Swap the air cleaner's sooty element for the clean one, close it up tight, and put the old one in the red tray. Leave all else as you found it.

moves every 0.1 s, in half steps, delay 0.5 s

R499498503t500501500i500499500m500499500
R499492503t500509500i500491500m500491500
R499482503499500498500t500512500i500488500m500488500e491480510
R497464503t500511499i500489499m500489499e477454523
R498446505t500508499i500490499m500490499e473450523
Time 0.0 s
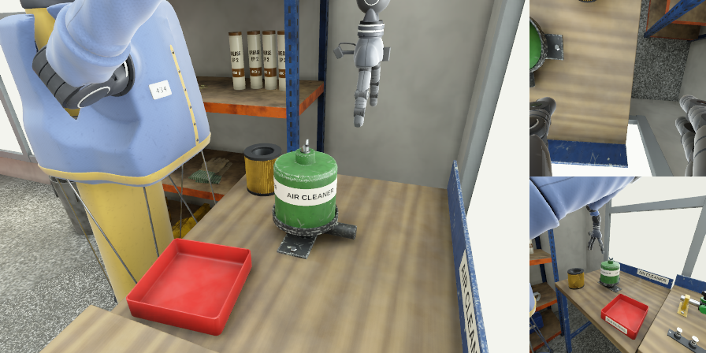C528 R564568473499600500538500593152t500408677i515590678m485590678e493457394

R497446503t500507500i500489500m500489500e480468515
R501460502t500506500i500488500m500488500e488484507
R500478500t500506500i500488500m500488500
Rt500507500i500488500m500488500
Rt500508500i500488500m500488500
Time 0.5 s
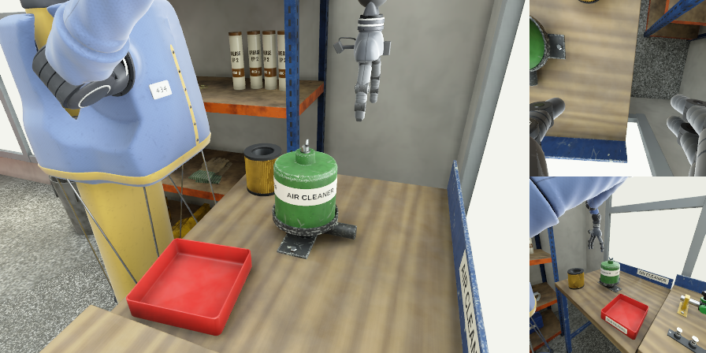C528 R564562473500600500538500593131t500422676i515575678m485575678e488449398

Rt500508500i500488500m500488500
Rt500509500i500488500m500488500
Rt500509500i500488500m500488500
Rt500510500i500488500m500488500
R498496505t500510500i500488500m500488500
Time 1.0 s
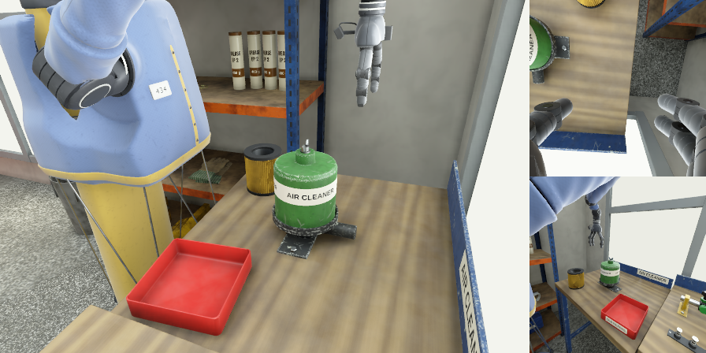C528 R564556473500600500538500593103t500432677i515557678m485557678e486446399

Rt500510500i500488500m500488500
Rt500512500i500495500m500495500
Rt500512500i500495500m500495500
Rt500512500i500497500m500497500
Rt500504500i500499500m500499500
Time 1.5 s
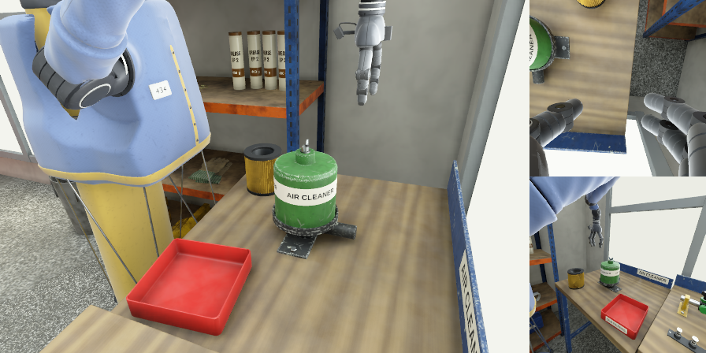C528 R564556473500600500538500593071t500447677i515540678m485540678e486446399

Rt500507498i500492498m500492498
Rt500505500i500499500m500499500 B499500498
Rt500507499i500496499m500496499 B496497489
Rt500513497i500491498m500491498 B490493473
Rt500502500i500499500m500499500 B483489455
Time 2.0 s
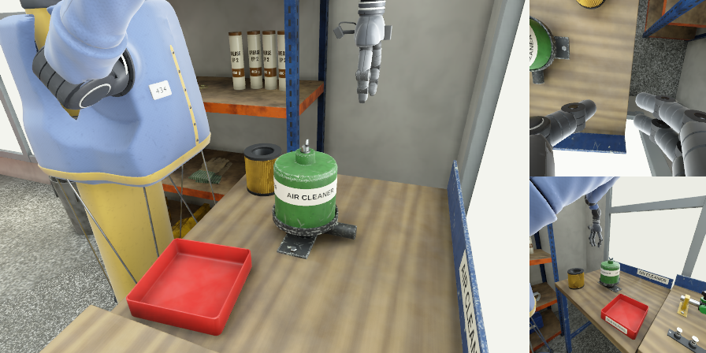C528 R564556473500600500538500593047t500463677i515532678m485532678e486446399

Rt500497501i500504501m500504501 B477487441
B474486435
B475486437
B477486442
B483489456
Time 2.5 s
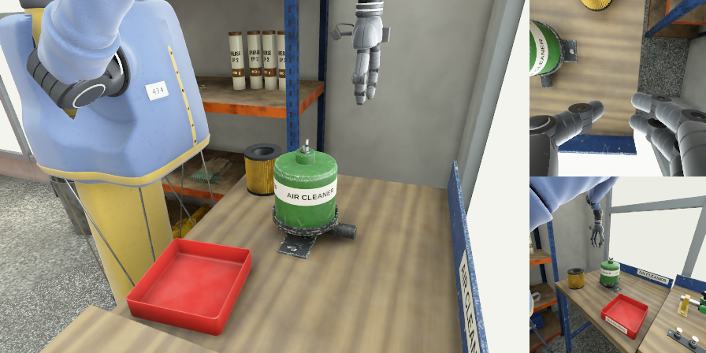C528 R557557461500600500544500590027t500474674i515524676m485524676e473446392

B490493472
hold
hold
hold
hold
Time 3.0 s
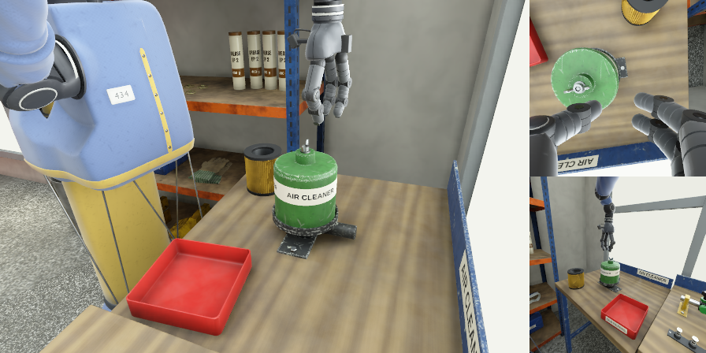C528 R527556427500600500562499579040t500468676i515530678m485530678e432446377

hold
R488504507
R481514512
R472526516
R468534516
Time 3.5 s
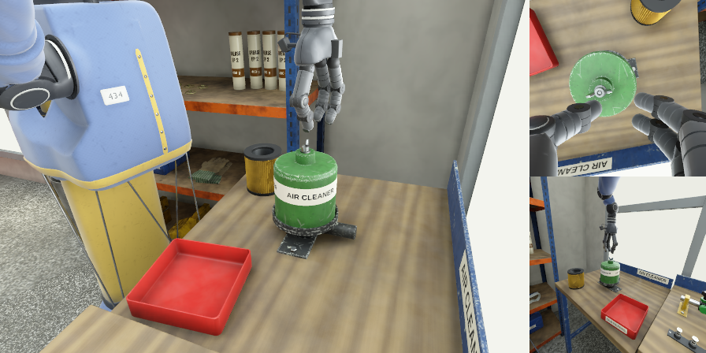C528 R525556424500600500563500577040t500468676i515530678m485530678e429446376

R475540513
R489536505
R498522490
R501508478e493504490
R511498469
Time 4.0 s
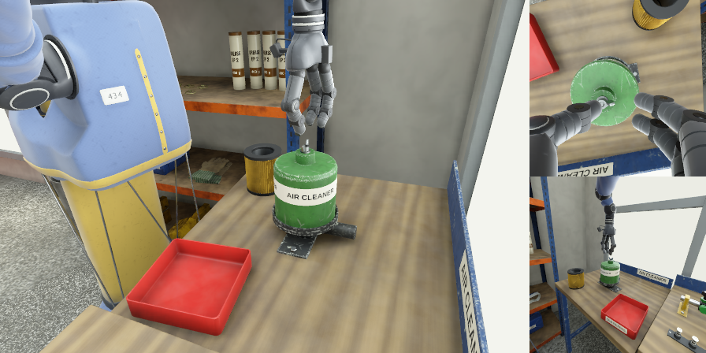C528 R520561427500600500563500577040t500468676i515530678m485530678e428448373

R522496471
R536498482
R545498498
R543498518
R533498536
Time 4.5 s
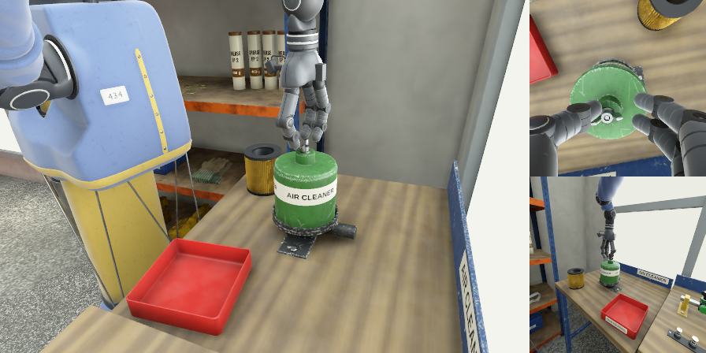C528 R519567423500600500563500577040t500468676i515530678m485530678e428451370

R515496548t500503500
R496496552e514496518
R475496544e501494506
R460498533t500503499e487496490
R452498510t500501500
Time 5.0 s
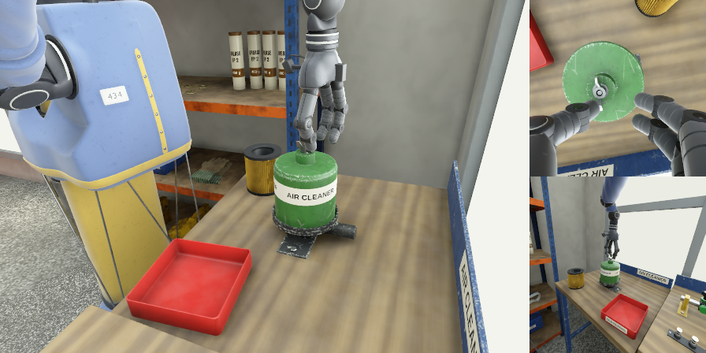C528 R529567423500600500563500577043t500465677i515530678m485530678e434453375

R454498490
R464498472
R481498460t500497501
R500500456t500496501
R520500461t500495501
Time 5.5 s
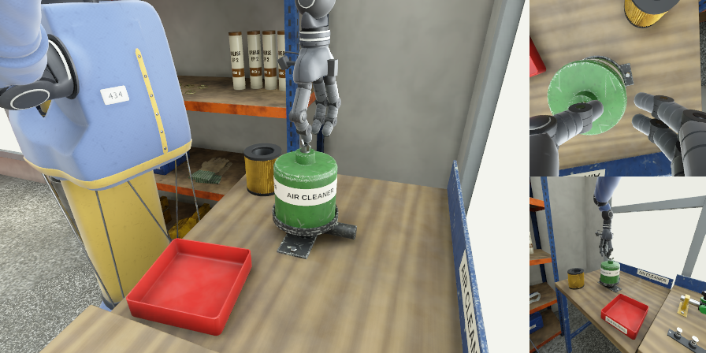C528 R523566432500600500563500578037t500471676i515530678m485530678e433451376

R535498476e516504511
R544496492t500496500
R545496513t500498500
R538498531
R522498545t500502499
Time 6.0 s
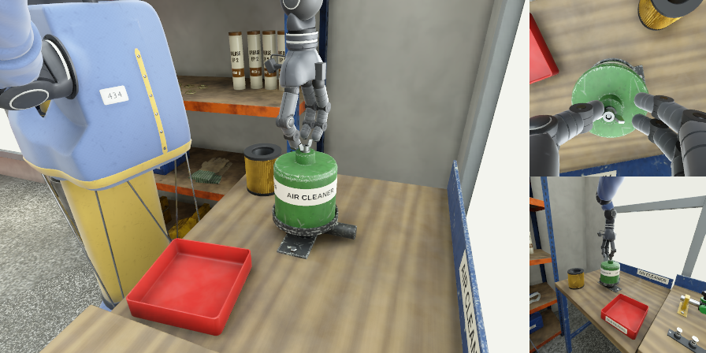C528 R520567422500600500563500577038t500469677i515530678m485530678e428452370

R504496549t500504499
R481496546t500506499e503496507
R461498541e491496495
R452498521t500504500e479498481
R451498497
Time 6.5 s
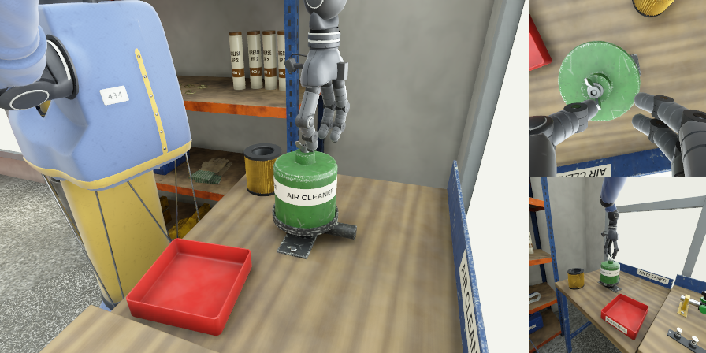C528 R530566425500600500563500577045t500463677i515530678m485530678e435452376

R460498474
R472498462t500498500
R494500457t500496501
R515500459
R533498470t500495501e511504506
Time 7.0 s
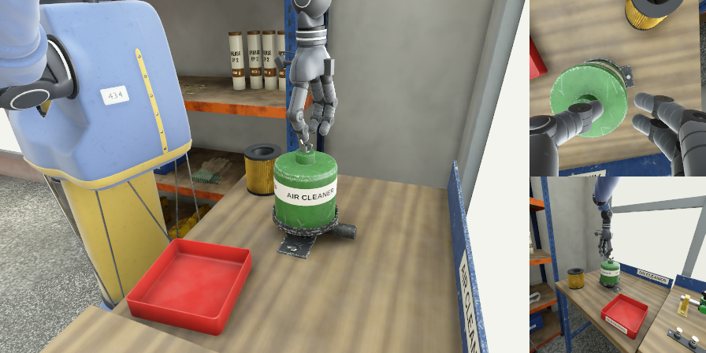C528 R522566431501600500563500578036t500471676i515530678m485530678e432451375

R544496485
R545496509
R540498526
R527498541
R510498548t500503500
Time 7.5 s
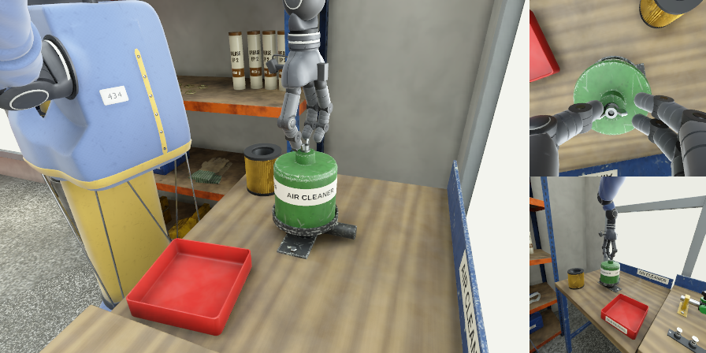C528 R521566421500600501563499577039t500468677i515530678m485530678e428452370

R487498549t500504499e509498511
R468498542t500505499e496494500
R455496526
R450496505
R454500481
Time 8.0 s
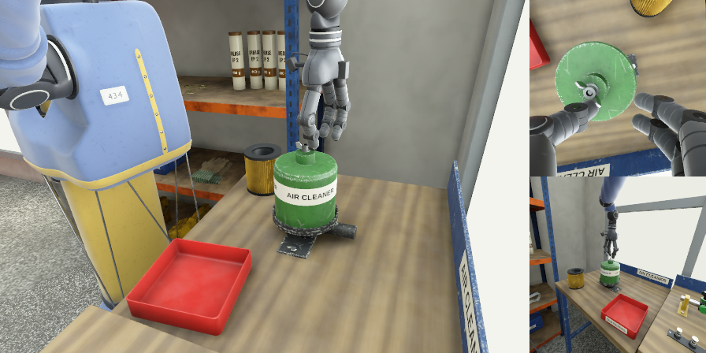C528 R530566426500600500563500577044t500464677i515530678m485530678e436452377

R470500465t500498501
R490500458t500497501
R508498459
R527498466t500496501e505504502
R540498481e518502516
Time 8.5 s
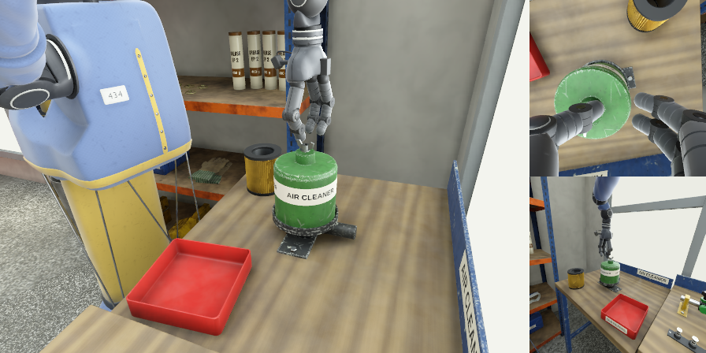C528 R520566430501600500563500578037t500471676i515530678m485530678e431451373

R546496501
R544496520
R531498537
R515498548t500503499
R493498549t500504499
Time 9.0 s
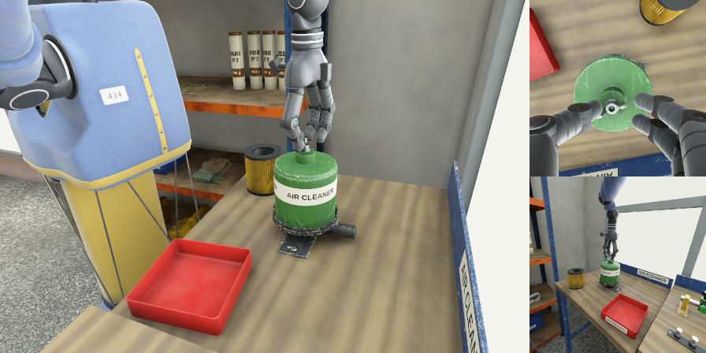C528 R523566420500600501563500577041t500467677i515530678m485530678e429452371

R474498546t500505499
R457498532e486496489
R450496511
R453498488
R463500470
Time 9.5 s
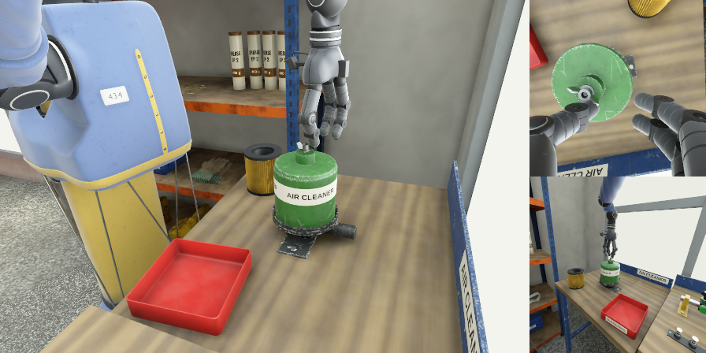C528 R530566428500600500563500578041t500466677i515530678m485530678e436452377

R484500459t500497500
R503498457
R522498464t500496501
R532498477e513502510
R534498494
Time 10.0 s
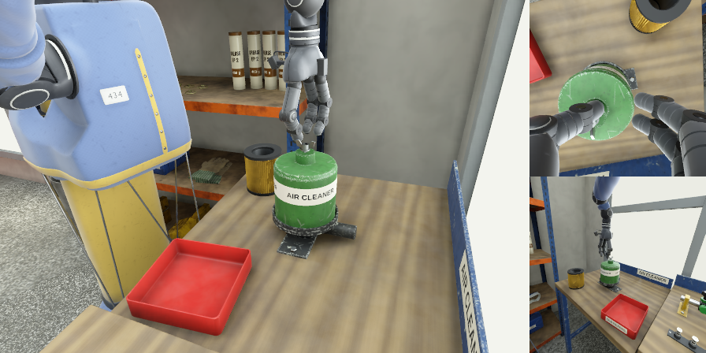C528 R519566429501600500563500578037t500471676i515530678m485530678e429451372

R528496503
R503496503t500501500
R482498499t500505500i500496500m500496500
R465502496
R460506493t500505500i500496500m500496500
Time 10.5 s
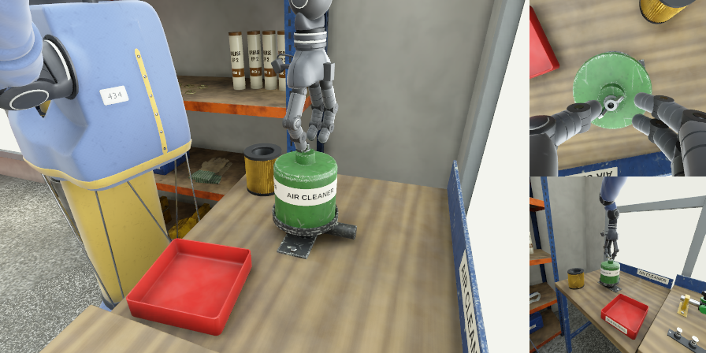C528 R524566420500600500563500577040t500467677i515530678m485530678e430452371

R474504496t500504500i500496500m500496500
Rt500506498i500497499m500497499
Rt500502500i500498500m500498500
Rt500505498i500497499m500497499
Rt500499501i500501501m500501501
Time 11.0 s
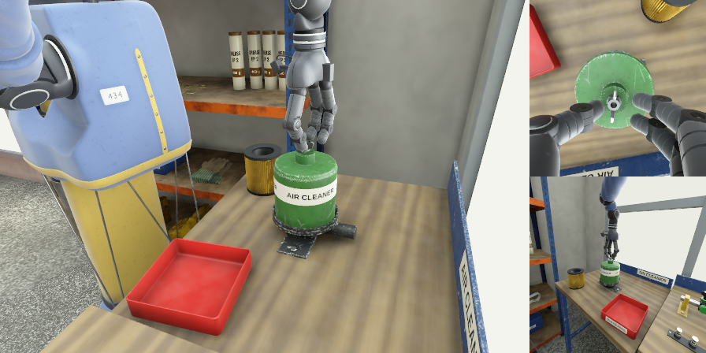C528 R520567419500600500563500577032t500472677i515527678m485527678e426452368

R501500502t500504499i500498500m500498500
R505502502t500502501i500498501m500498501
R506502504t500503500i500496500m500496500
Rt500503501i500496500m500496500
Rt500504500i500495500m500495500
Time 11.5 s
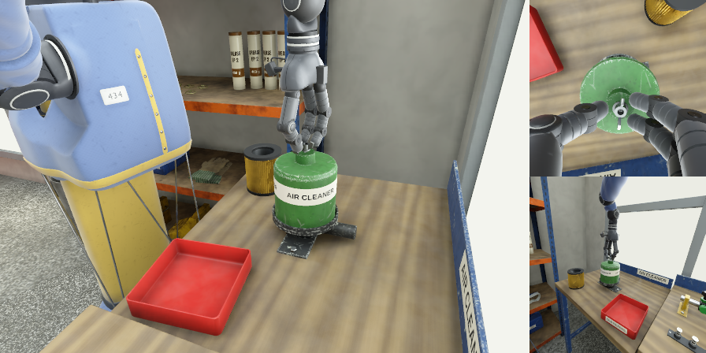C528 R519567419500600500563500577023t500478676i515523677m485523677e426452368

Rt500504500i500496500m500496500
Rt500504500i500496500m500496500
Rt500504500i500495500m500495500
Rt500499500
Ri500495500m500496500
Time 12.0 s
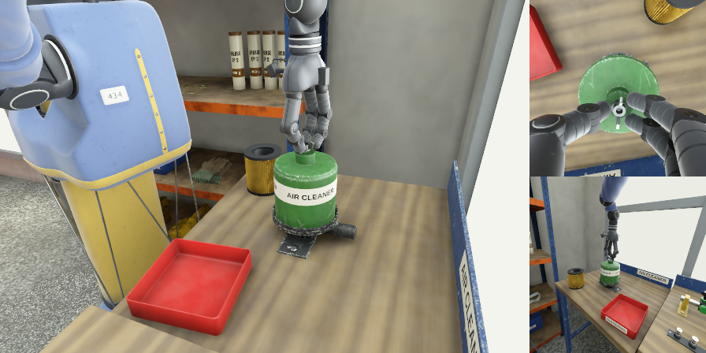C528 R519568419500600500563500577015t500481676i515519678m485519678e427453368

Rt500501500i500499500m500499500
Rt500506498i500499499m500499499
Rt500510497i500497498m500497498
R499496503t500510496i500494497m500494497
R499490503m500494498
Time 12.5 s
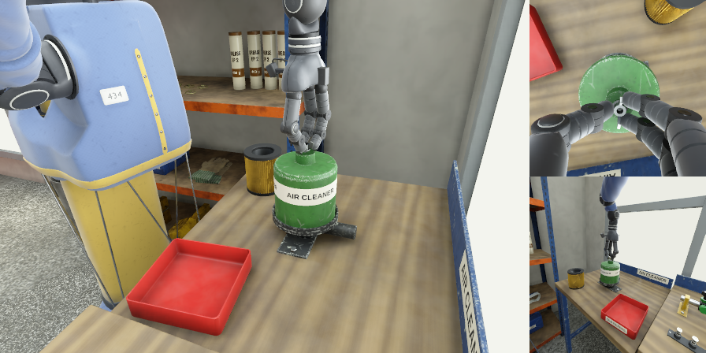C528 R519568419500600500563500577009t500483677i515514678m485514678e427453368

R500482504t500508497
R500474504
R501470502
R501472502e493486510
R499480503
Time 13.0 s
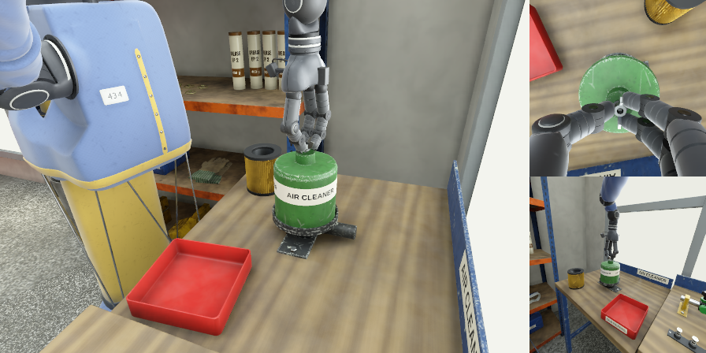C528 R519567419500600500563500577006t500486676i515514678m485514678e426452368

R500488504
R499494503
hold
hold
R486496508
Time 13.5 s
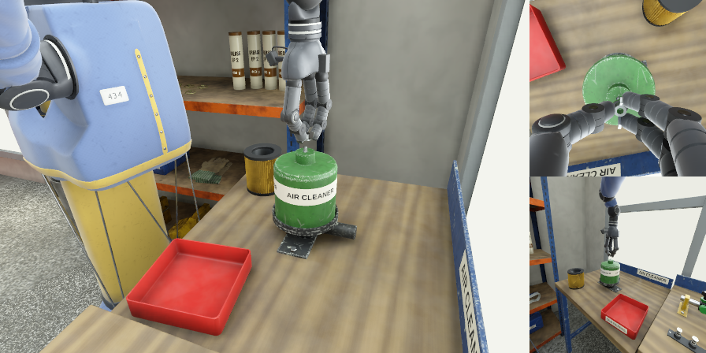C528 R519561419500600500563500577006t500486676i515514678m485514678e424449370

R467496514
R440500522
R419506529e460498469
R405518533e458502468
R403528534e463510466
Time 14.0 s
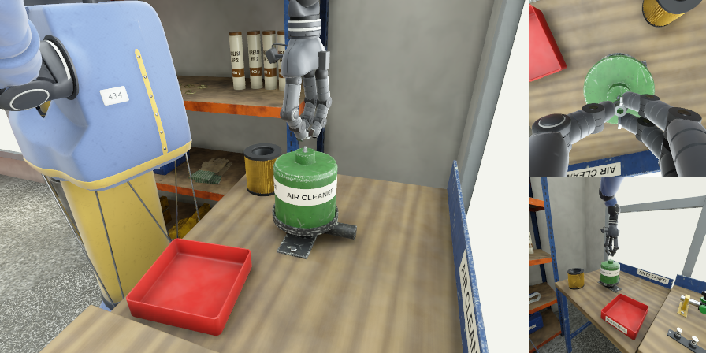C528 R519561419500600500563500577006t500486676i515514678m485514678e424449370

R411546532e476524465
R422560527e489532465
R436578524e505542467
R450588520e518548472
R463598516e531556476
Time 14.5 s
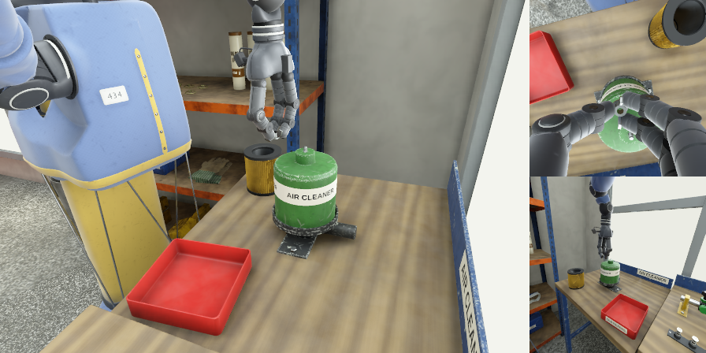C528 R498564426501600500563500577006t500486676i515514678m485514678e414448363

R476598510e536562478
R486600508e541566480
R493604505e545570483
R497602503e544572485
R499594503e541570489
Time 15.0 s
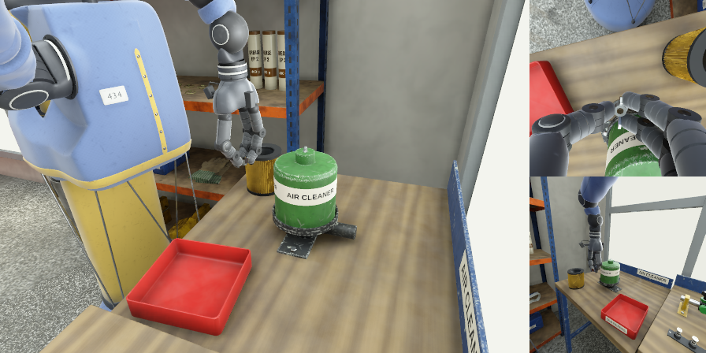C528 R483585431500600500563500577006t500486676i515514678m485514678e417458356

R499574503e530558489
R499550503t500506498i500496499m500495498e517540488
R499530503t500502499i500499499m500498499
R499518503t500499500i500501500m500501500
R501506502t500498500i500502500m500502500
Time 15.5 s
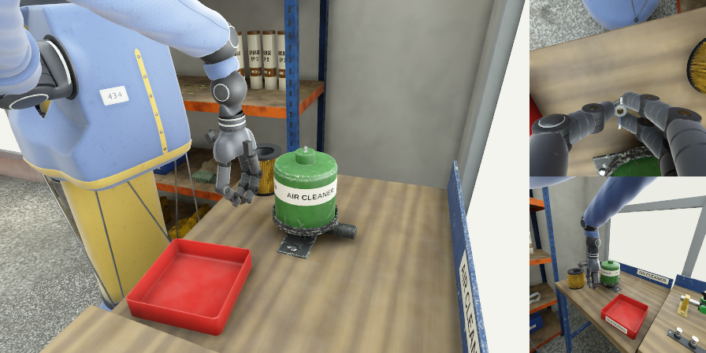C528 R481612432500600500563500577006t500486676i515514678m485514678e429476353

R501500502t500497500i500503500m500504500
Rt500495500i500504500m500504500
Ri500504500m500504500
Rt500495500i500504500m500504500
R499500503t500494500i500506500m500506500
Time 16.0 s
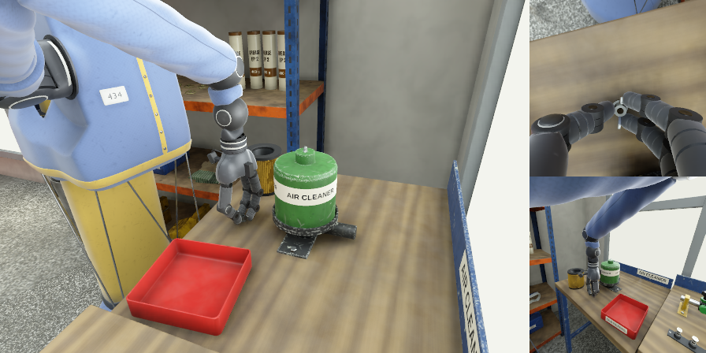C528 R481620432500600500563500577008t500484676i515515678m485515678e432482352

Rt500493501i500506501
R499496503t500494502i500506501m500505501
R499482503t500495502m500504501
R501462502t500495501i500504501m500504501
R501428502t500496500i500504500m500504500e468452501
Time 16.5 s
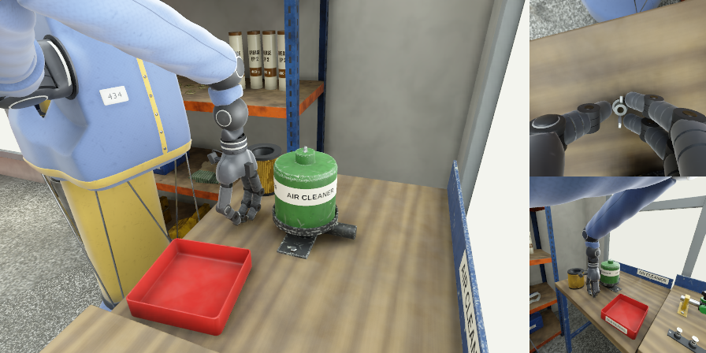C528 R481621432500600500563500577017t500480675i515519677m485520677e432482352

R499400503t500494500i500506500m500506500e454432505
R502384504t500493500i500508500m500508500e449428507
R503382503e448430510
R514384498e448432512
R525386493e454438516
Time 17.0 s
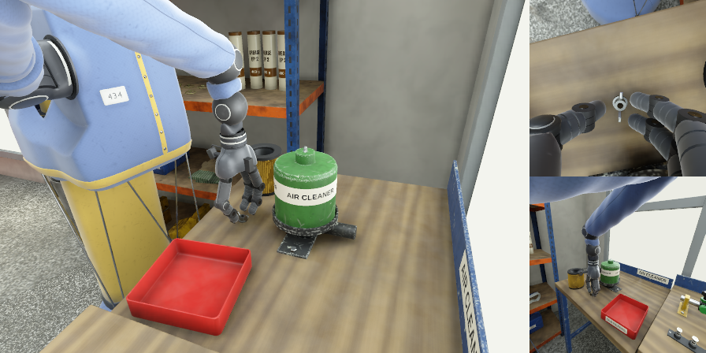C528 R481613431500600500563500577032t500472677i515526678m485526678e429477353

R543392488e467446519
R557400486e482454523
R574414481e499464529
R586428478e514474533
R597442473e529482536
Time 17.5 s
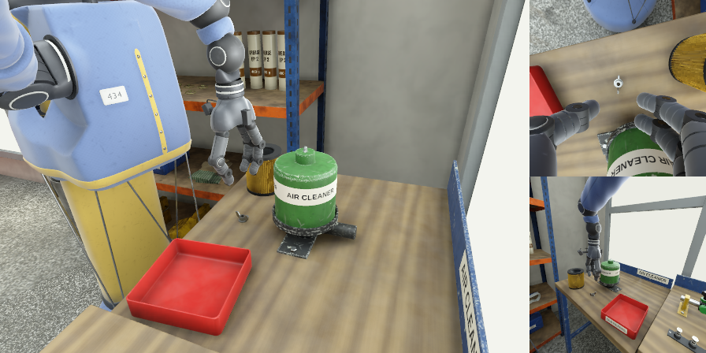C528 R483584431501600500563500577046t500465677i515534678m485534678e416458356

R598458470e538490536
R589482474e543502529
R573508481e544514520
R547540488
R522560495
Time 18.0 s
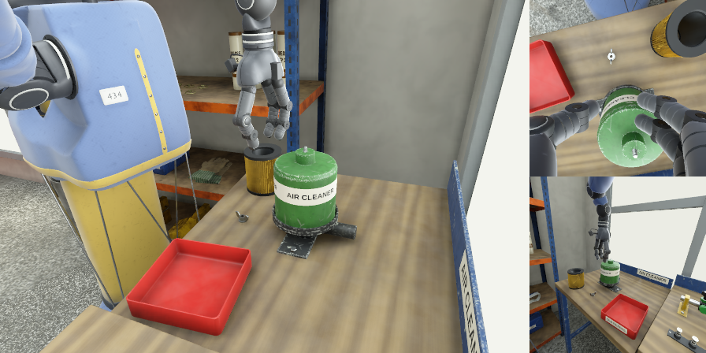C528 R503563425500600501563500577047t500465677i515534678m485534678e416448364

R506558499
R499544503
R498522505
hold
R499498503
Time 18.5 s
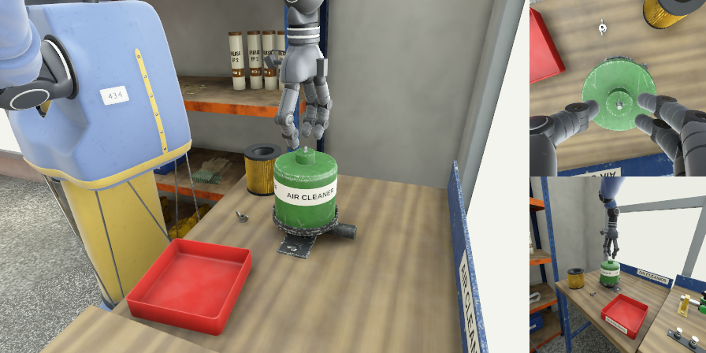C528 R519567419499600500563500577047t500465677i515534678m485534678e427452368

Rt500505500i500495500m500495500
Rt500506500m500494500
Rt500506500i500494500
Rt500506500i500494500m500494500
Rt500506500i500494500m500494500
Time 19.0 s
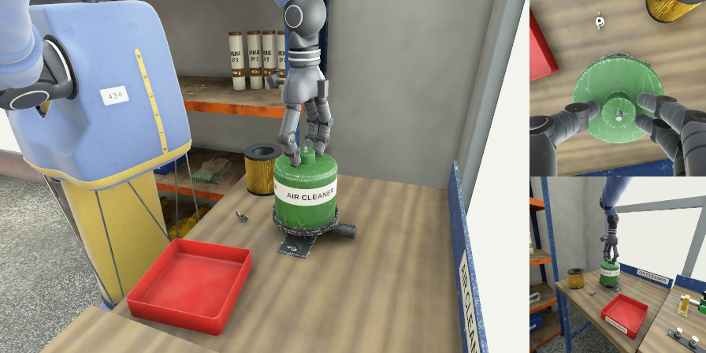C528 R519573419500600500563500577047t500465677i515534678m485534678e429456367

Rt500501500i500494500m500499500
Rt500505498i500497499m500496499
Rt500512495i500492497m500491497
Rt500518494i500489496m500487496
Rt500514496i500491497m500490497
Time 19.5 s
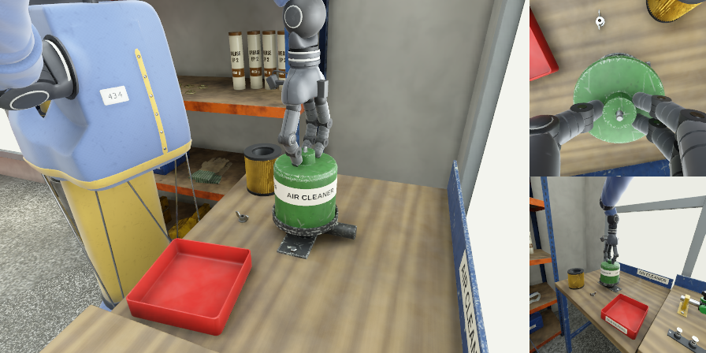C528 R519573419500600500563500577033t500472678i515527679m485528679e428456367

R500494504t500513496m500490497
R500482504
R500468504t500514495i500490497m500489497e493482510
R499458503t500516494i500489496m500488496
R499458503t500518494i500487496m500486496
R499470503t500518493m500486495
hold
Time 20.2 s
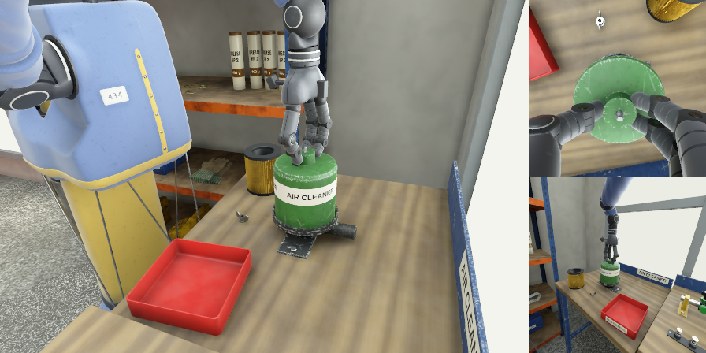C528 R519573419500600500563500577031t500473677i515526678m485527678e428456367

hold
hold
R502480504
R499458503
R499428503
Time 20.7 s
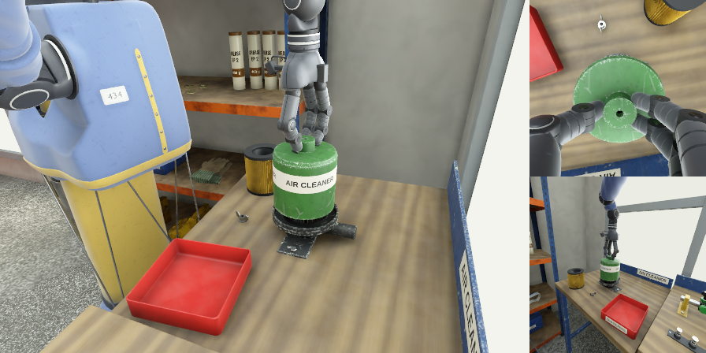C528 R519566419500600500563500577031t500473676i515526678m485527678e426451368

R500404504e476456526
R502390505e477446536
R508388508e479444546
R522392510e486430572
R541402515e505436587
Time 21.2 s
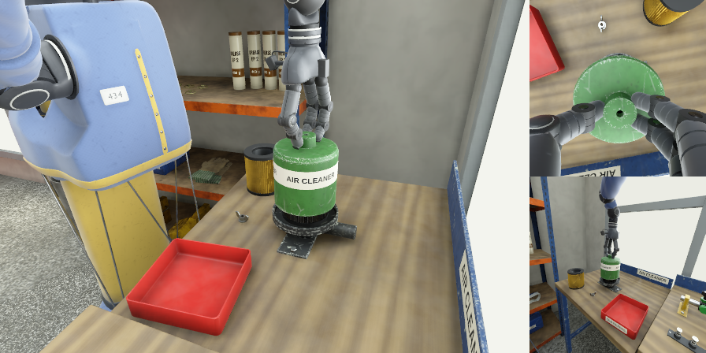C528 R519561419500600500563500577031t500474676i515526678m485527678e424448370

R568424525e536458591
R587456534e557474600
R598490536e574496594
R598512536e581518576
R595534533
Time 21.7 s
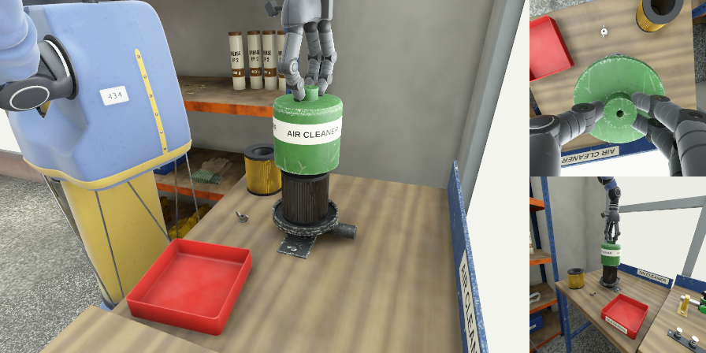C528 R522535420500600501563499577031t500474676i515526678m485527678e419432385

R588548531
R573568527
R556584523
R535596515
R517602508
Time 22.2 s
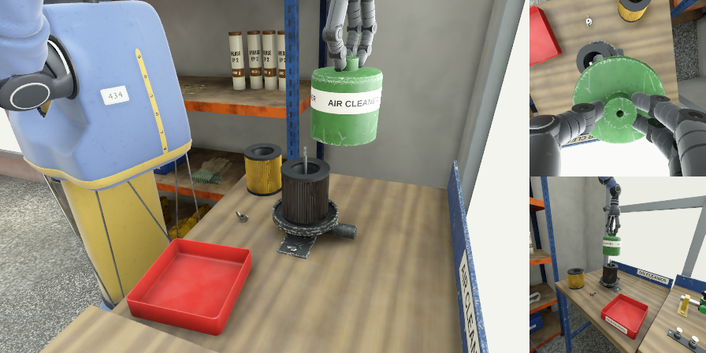C528 R546529428499600501563500577031t500474676i515526678m485527678e438432407

R504606505
R499606503
R496608502t500517494i500486495m500485495
R496600502e528558470
R497580503e522546481
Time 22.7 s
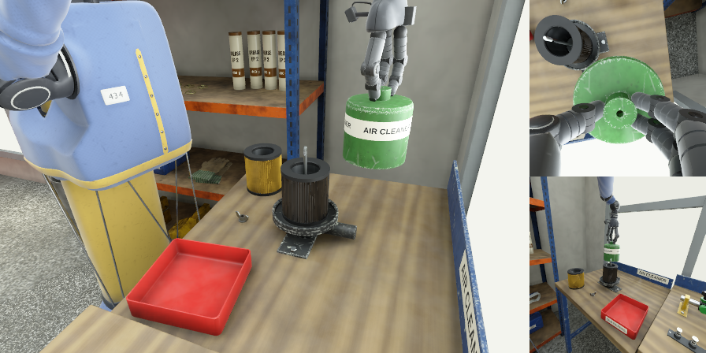C528 R562550433499600500563500577031t500474676i515526678m485527678e454447408

R500560504t500513496i500489497m500489497e519538489
R497536503t500504499i500496499m500496499
R497520503t500499500i500501500m500501500
R499504503t500498500i500502500m500502500
Rt500498500i500504500m500504500
